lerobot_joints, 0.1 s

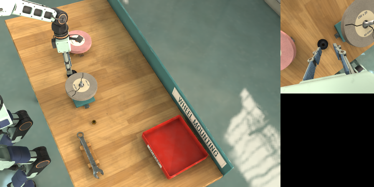R joints -27 17 -17 113 -12 54 39, 444 18 76, -1 -26 -97, -37 -90 24, 50. Torso joints 283. Camera 108 -882 1324, 38 40 -83, 84 -53 13
{"j1.pos": -27.4, "j2.pos": 17.0, "j3.pos": -17.5, "j4.pos": 113.5, "j5.pos": -11.9, "j6.pos": 54.0, "j7.pos": 39.3, "grip.pos": 36, "t1.pos": 283.4}

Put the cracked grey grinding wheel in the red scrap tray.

{"j1.pos": -37.5, "j2.pos": 20.0, "j3.pos": -18.4, "j4.pos": 113.3, "j5.pos": -26.7, "j6.pos": 60.7, "j7.pos": 50.8, "grip.pos": 36, "t1.pos": 283.4}
